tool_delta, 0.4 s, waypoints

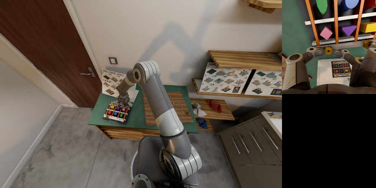R -169 870 517, -5 100 3, -91 -6 40, 21, tips 0 -24 157, 30 126 156, 0 20 159, -30 126 155. Base. Camera 1792, 0 79 61, 100 0 0

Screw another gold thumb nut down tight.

R500500502500497557486t500501499i500503497m500497499r500500500 B500500500
